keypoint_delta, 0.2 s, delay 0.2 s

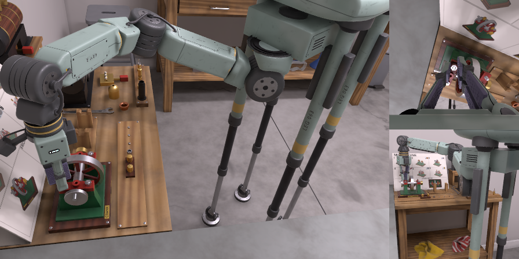R -234 546 443, 0 100 0, -52 0 85, 14. Base. Camera 666, 6 65 76, 100 -9 0

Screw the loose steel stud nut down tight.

R500500501495500483502500519 B500500500
